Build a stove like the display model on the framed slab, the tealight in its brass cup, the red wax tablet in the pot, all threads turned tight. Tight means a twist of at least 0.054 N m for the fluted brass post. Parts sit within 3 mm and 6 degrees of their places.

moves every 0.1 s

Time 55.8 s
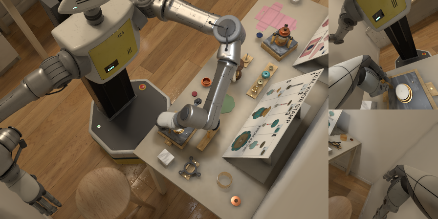C563 R378765306500600500572500430104t509490633i525612635m507613635r489613631e297762363 L480808381499600499591500458003t517461634i526442636m507440635r489456566e540733442

L499499501501557499500t501488496r500499497
L499499501500557498500t501487496r500499497
L499499501500558499500t501487496i498507497r500499497
L499499501500558499500t501487496
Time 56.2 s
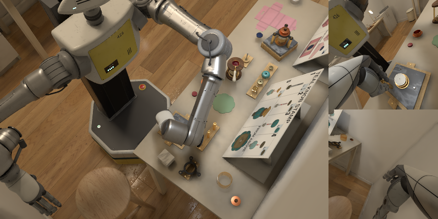C563 R378765306500600500572500430104t509490633i525612635m507613635r489613631e297762363 L480808381498600499530500404003t517461634i526443636m506441634r489455562e526733427

L499499501500557498500t500487496r500499498
L499499501500557498500t500487496m500505498e469483480
L499499501500558498500t500488496r500499499
L499499502500557499500t500488496
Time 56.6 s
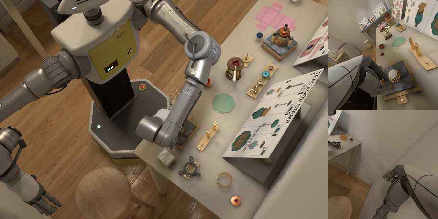C563 R378765306500600500572500430104t509490633i525612635m507613635r489613631e297762363 L480808381499600500449499414003t517461634i526443636m507441635r489454560e515726419

L499499502500557499500t500488496
L500499502500557499500t500488496e490475501
L500499502500557499500t500488496
L500499502500557499500t500487496
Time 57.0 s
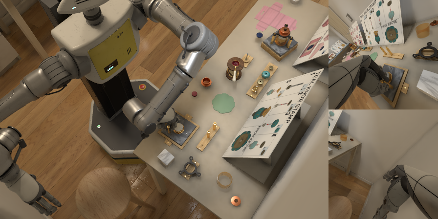C563 R378765306500600500572500430104t509490633i525612635m507613635r489613631e297761363 L480808381499600501402499479003t517461634i526443636m507441635r489454560e512716421

L500499502500558499500t500487496
L500499502499557500500t500487496
L500499502499557500500t500487496
L500499502499557500500t500487496e526485531
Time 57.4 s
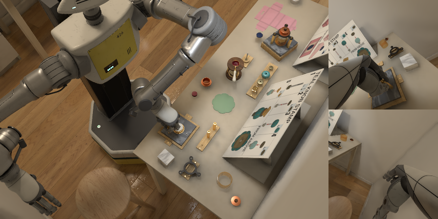C563 R378765306500600500572500430104t509490633i525612635m507613635r489613631e297762363 L480808381500600501419500558003t517461634i526443636m507441635r489454560e519709429

L500499502500555500500t500490497i499505498m500504498
L501499502500543500500t500497499i500502499m500501499
L501499502499528500500t500501500i500499500m500499500
hold
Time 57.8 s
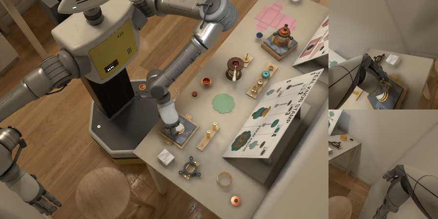C563 R378765306500600500572500430104t509490633i525612635m507613635r489613631e297762363 L480808381501600501459500591005t516462634i527442636m507440635r489454560e529705440

L500499501499500501500i499499500m500499500
L500499501500492500500t500501500i500499500m500499500
L500499501500485500500t500503500i500497500m500497500
L500499501500469500500t499507500i501490500m500492500r500501503e480503477
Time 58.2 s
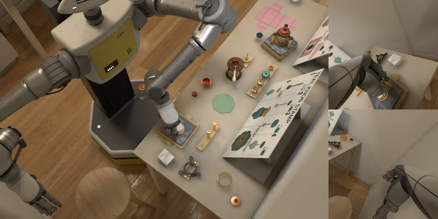C563 R378765306500600500572500430104t509490633i525612635m507613635r489613631e297762363 L480808381500600500446500584010t516465634i526439636m507437635r489454560e528706439

L500500501500453500500t499508499i499489499m500492500r500501506
L499500501500445500500t499504500i499492500r500501507
L499500501500442499500t500501500r500501506
L500500502501442499500t500498500r500501505e475518472
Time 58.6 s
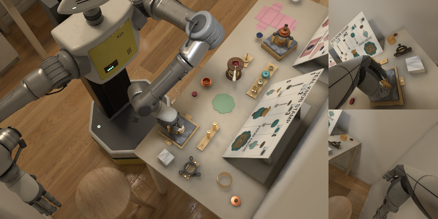C563 R378765306500600500572500430104t509490633i525612635m507613635r489613631e297762363 L480808381499600500405499530024t515470634i525429636m507430635r489455567e517711427

L500499502501443500500r500501504
L499499501500443500500i500501500r500501502
L500500501500443500500
L500500502501443500500e493516490
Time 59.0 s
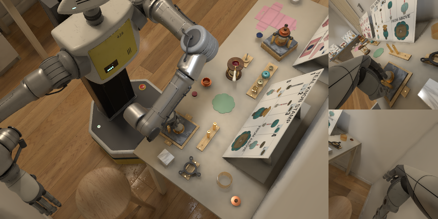C563 R378765306500600500572500430104t509490633i525612635m507613635r489613631e298762363 L480808381499600500420499441022t515469634i525430636m507430635r489457571e512719420

L500500502501443500500e497512494
L500499500500443500500
L500500501500443500500
L501501501500443501500
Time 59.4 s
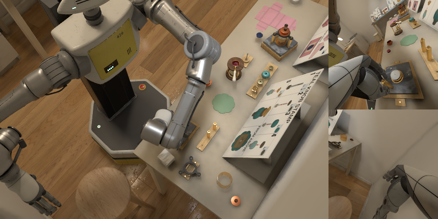C563 R378765306500600500572500430104t509490633i525612635m507613635r489613631e297762363 L480808381501600500479500402022t515469634i525430636m507430635r489457571e515725420

L501500501499443501500e528514518
L501500501499442501500e533514524
L500499502500442501500i500502500m500501501
L501499502500443501500t500497501i500506500m500504501
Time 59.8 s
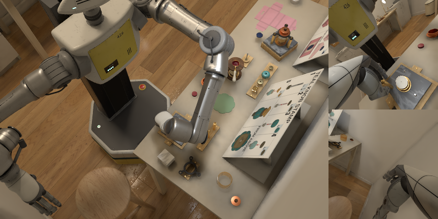C563 R378765306500600500572500430104t509490633i525612635m507613635r489613631e297762363 L480808381501600500567500425021t515469634i525431636m507431635r489457571e528731429

L501499501499443501500
L500499501499442501500t501496501i500506500m500506500
L500499502499442501500t501494500i500506500m500506500
L501499502498442501500t501494500i500506500m500506500
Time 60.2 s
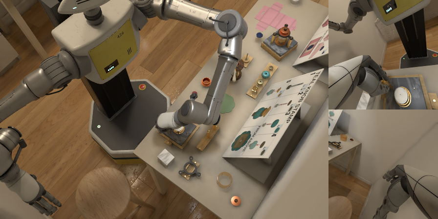C563 R378765306500600500572500430104t509490633i525612635m507613635r489613631e297762363 L480808381502600501599498489011t516464635i525438636m507437636r489457571e541729445

L501498501498446501500t501494499i500506499m500506499
L500498501498466502500t500499499i500502499m500506499
Lt501494498i499504498m500502498
L500499501499498501500t501488496i499505498m500504497r500500498
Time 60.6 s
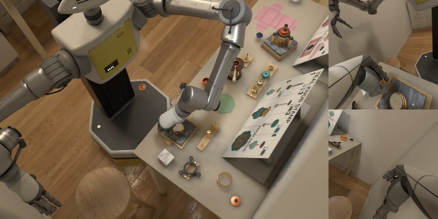C563 R378765306500600500572500430104t509490633i525612635m507613635r489613631e297762363 L480808381500600500592500539005t516463635i526442635m507441635r489457571e545723454

Lt502486496r500500497
L500498501499503500500t502485496i499505499m500505498r500500497
L500499501500523500500t502484495i498507498m499506498r500500497
L499499501500544500500t502484495i498508497m499507497r500500497
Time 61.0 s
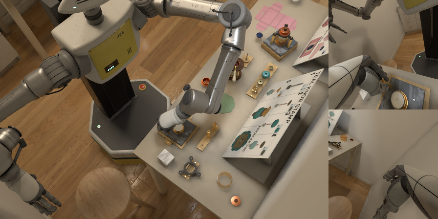C563 R378765306500600500572500430104t509490633i525612635m507613635r489613631e297762363 L480808381500600500596500527003t517461634i526442636m507441635r489457568e545725453

L499499501500555500500t502482494i497509496m499508496r500500497
L499499501500557500500t502480493i497510496m500508496r500499497
L499499501500558499500t502480492r500499497
L499499501500557499500t502480492r500499497
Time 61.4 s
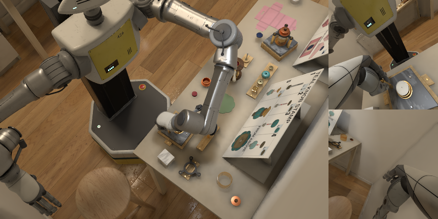C563 R378765306500600500572500430104t509490633i525612635m507613635r489613631e297762363 L480808381499600499580500440003t517460634i526442636m507441635r489456563e537733438

L499499501501557499500t502480493e461496459
L499499501501557499500t502480493r500499498
L499499502500558498500t502480493
L499499502500558498500t502480492m499509495r500499499
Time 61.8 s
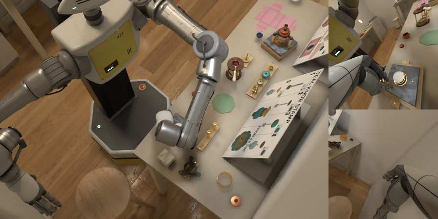C563 R378765306500600500572500430104t509490633i525612635m507613635r489613631e297762363 L480808381499600499509499400003t517460634i526442636m507441635r489454561e522731424

L500499502500557498500t502480492r500499499
L500499502500557499500t502480493
L500499502500557499500t501480493e479477492
L500499502500557499500t501480492m500508496
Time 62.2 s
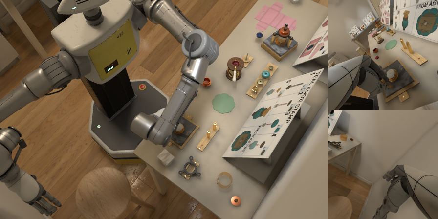C563 R378765306500600500572500430104t509490633i525612635m507613635r489613631e297762363 L480808381498600500441499419002t517460634i526442636m506441635r489454560e513723419

L500499502500558499500t501480492
L501499502500557499500t501480492
L501499502500557499500t501480492
L501499501499557499500t501480492
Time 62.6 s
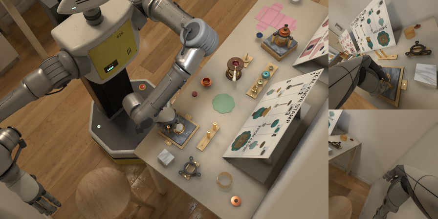C563 R378765306500600500572500430104t509490633i525612635m507613635r489613631e297762363 L479808381499600501400499500002t517460634i526442636m506441635r489454560e512714422

L501499501499557500500t501480493
L501499501500557500500t501480493e521481526
L501499501500557500500t501480493
L501499501499555500500t501485495i498508497m500506498
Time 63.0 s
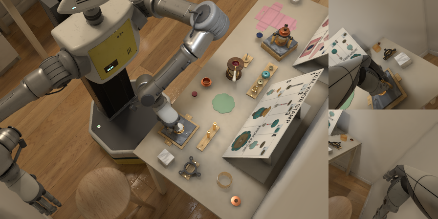C563 R378765306500600500572500430104t509490633i525612635m507613635r489613631e298762363 L480808381500600501433499574002t517460634i526442635m506442635r489454560e521706432

L501499501499542500500t500495498i499502499m500502499
L501499501499527500500t500500499i500499500m500499500
Lt500501500
L501499501500500501500i500499500m500498500
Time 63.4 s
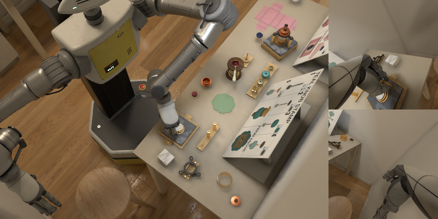C563 R378765306500600500572500430104t509490633i525612635m507613635r489613631e297762363 L480808381500600500461500592006t516463635i526441636m506441635r489454560e529705441

L500499502500492500500i500499500m500498500
L500499502500485500500t500501500i500497500m500496500e489500487
L500500501500469500500t499505499i500490500m500493500r500501503
L500500501500452500500t499509499i500488499m500492500r500501506
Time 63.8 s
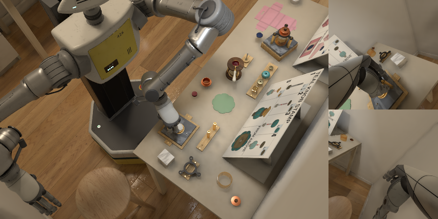C563 R378765306500600500572500430104t509490633i525612635m507613635r489613631e297762363 L480808381500600500432499574015t516466634i526434636m506435635r489454562e525705436

L499500501500444500500t499506500i500493500r500501507e469512465
L499499501500443499500t500502500m501497500r500501506
L500500501501443499500r500501505
L500500502501442500500r500501504
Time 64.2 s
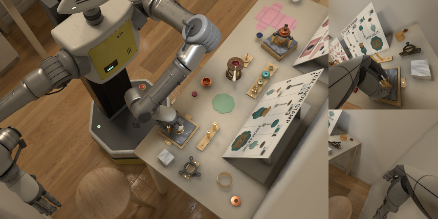C563 R378765306500600500572500430104t509490633i525612635m507613635r489613631e297762363 L480808381499600500400499499023t515469634i526430636m507431635r489456570e514711424

L500500502500443500500t500499500
L500500501500443499500
L500500501501443500500
L500500501501443501500e505525496
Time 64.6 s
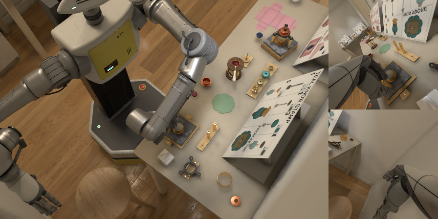C563 R378765306500600500572500430104t509490633i525612635m507613635r489613631e297762363 L480808381500600500433500425023t515469634i526430636m507430635r489456571e512722419

L500500501500443500500
L500500501500443500500
L501500502500443501500
L501499502499442501500
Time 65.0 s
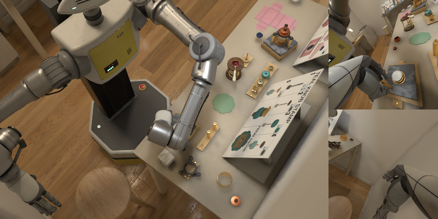C563 R378765306500600500572500430104t509490633i525612635m507613635r489613631e297762363 L480808381500600500510500400023t515469634i526430636m507430635r489456571e519730421

L501499501499442501500e530513522
L500499501500442501500t500499500i500503499m500501500
L500499501500443501500t501496500i500506499m500504500
L501500502499443501500i500505500
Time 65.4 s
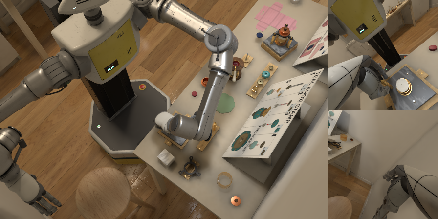C563 R378765306500600500572500430104t509490633i525612635m507613635r489613631e297762363 L480808381501600500574499432019t516467634i526433635m507432635r489456571e532734432

L501499502499442501500t501496500i500504500m500504500
L500499501499442502500t501497500i500504500m500504500e529490543
L500499501498442501500t500497500i500505500m500504500
L501498501498446501500t500497500m500504500
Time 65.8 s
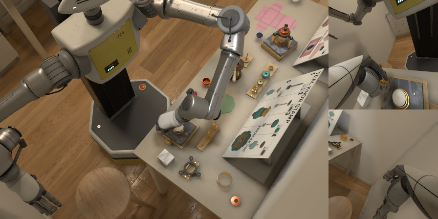C563 R378765306500600500572500430104t509490633i525612635m507613635r489613631e297762363 L480809381502600501598498520009t516463634i526439635m507438635r489456571e544729449

L500497502498466502500t501496500i500505500m500504500
L500498501499487502500t500501500i500505500m500504500
L500499501499497501500t500496499i499502499m500501499
Lt501488496i498503498m499504497r500500498
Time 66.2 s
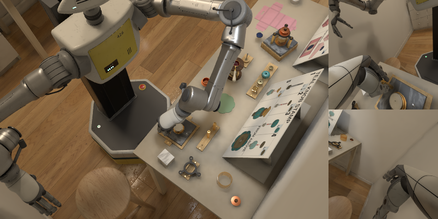C563 R378765306500600500572500430104t509490633i525612635m507613635r489613631e297762363 L480808381500600500592500540006t516463634i526442635m507440635r489456571e546724455

Lt502484495i498504498m499504497r500500497
L500499501500504500500t501486496i499505498m500505498r500500497
L500499501500522500500t501487496i499507498m500505498r500500497
L499499501500542500500t501487496i498508497m500506498r500500497
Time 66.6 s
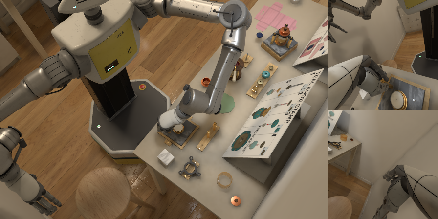C563 R378765306500600500572500430104t509490633i525612635m507613635r489613631e297762363 L480808381500600500598500520003t517460634i526441635m507440635r489456567e546727453

L499499501500552500500t501485495i498508497m500507497r500500497
L499499501500554500500t501483494i498509497m500508497r500500497
L499500501500554499500t501482493i498509496r500499497
L499499501500554499500t501482493m499508496r500499497
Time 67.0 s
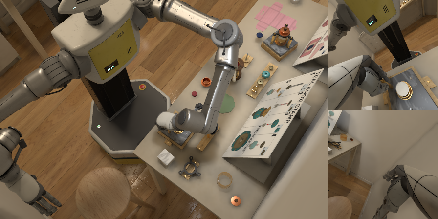C563 R378765306500600500572500430104t509490633i525612635m507613635r489613631e297762363 L480808381499600499583500445003t517460634i526442635m507441635r489455563e538734439

L500499501500555499500t501482493r500499497
L499499501501554499500t501482493r500499498
L499499501501554498500t501483493
L499499502500555498500t501483494r500499499e465486473
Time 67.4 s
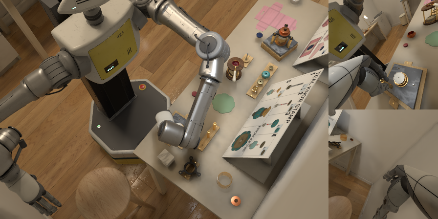C563 R378765306500600500572500430104t509490633i525612635m507613635r489613631e297762363 L480808381499600499530500404002t517459634i526442635m506441634r489454561e524734425

L500499502500555499500t500483494
L500499502500554499500t500483494m500507497
L500499502500554499500t500482493e473470489
L500499502500554499500t500482493m500506497
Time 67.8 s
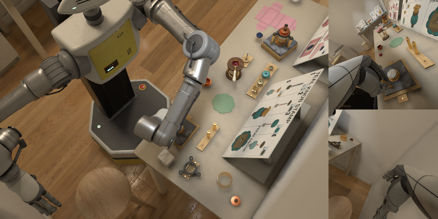C563 R378765306500600500572500430104t509490633i525612635m507613635r489613631e297762363 L480809381499600500444499417002t517460634i526442635m506442634r489454560e514725419

L501498502500554498500t500483493e482470498
L501498502500554499500t500483493
L501498502500554499500t502483493m500506497
L501498502500553499500t501483494m500504498
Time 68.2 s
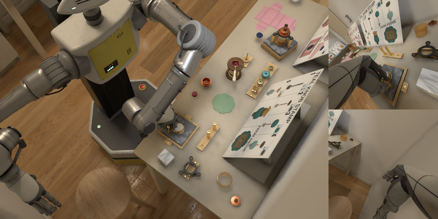C563 R378765306500600500572500430104t509490633i525612635m507613635r489613631e297762363 L479809381499600501404499471001t517459633i526440635m506445633r489454560e510714420

L501498501499546500500t501483494
L502498501499538500500t501483494m500502498
L502498501500529500500t501484494
L502498500500522500500t501484494m501501499
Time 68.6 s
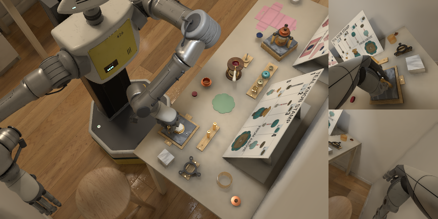C563 R378765306500600500572500430104t509490633i525612635m507613635r489613631e298762363 L479809382500600501404500528000t517458633i526439636m505447632r489454560e513708425

L502498500500512500500t501484494i497512496m501500500
Lt501484494i497511496m501501500
L501499500499501500500t501484494
Lt501484494m500501499
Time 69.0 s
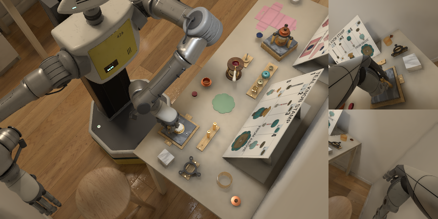C563 R378765306500600500572500430104t509490633i525612635m507613635r489613631e298762363 L479808382500600500408500539000t517458633i526439636m506447632r489454560e515707427

Lt501484494
L501499500500499500500t501485494i497511496m500500499
Lt500490496i498507497m500497500r500501502
L502498500t499501500i499499499m501490503r500503506
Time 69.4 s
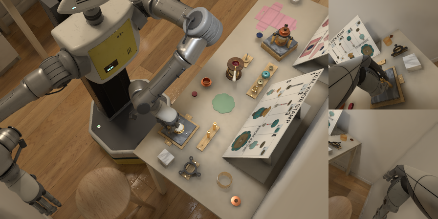C563 R378765306500600500572500430104t509490633i525612635m507613635r489613631e298762363 L479808382500600500408500539000t517458633i526438636m506447631r489454561e515707427

Lt498508501i500494499m501486503r500501508
Lt498510502i500494500m501485504r500500507
Lt499508501i500495500m501488503r500500506
Lt499503500i500498500m500497501
